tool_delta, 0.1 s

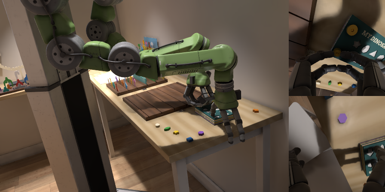R 218 454 817, 1 100 5, -5 -5 100, 126, tips 19 -94 133, 18 94 133, -18 94 133, -18 -94 134. L 158 438 1001, -9 99 -10, 71 0 -70, 13, tips 18 15 131, 18 -14 131, -18 -7 128, -18 7 128. Base. Camera 454, -5 34 94, 99 16 0

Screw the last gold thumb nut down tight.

R503497510506501500500t500500500i500488507m500491505r500500500 L500503501498500484505t500502500i500497500m500497500r500503500 B500500500
